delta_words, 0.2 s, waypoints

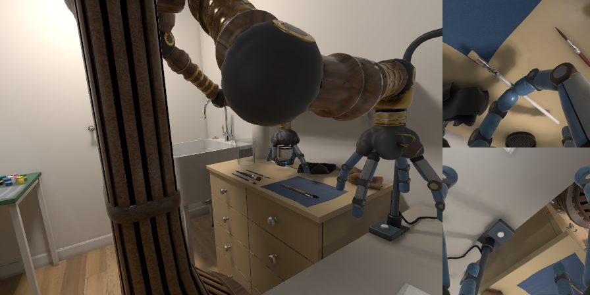R 381 247 515, 0 100 0, -50 0 87, 195, tips 0 -110 179, 109 0 179, 0 109 179, -110 0 179. L 286 301 1032, 0 100 0, -91 0 -42, 0, tips 0 9 162, 134 0 165, 0 -10 162, -131 0 167. Base. Camera 494, -1 18 98, 100 7 0

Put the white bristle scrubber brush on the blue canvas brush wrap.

R right 0 tipaway 0t500500500r500500500 L left 2 up 1 near 30 tipaway 0t500498498i499500500m500503497r501500501
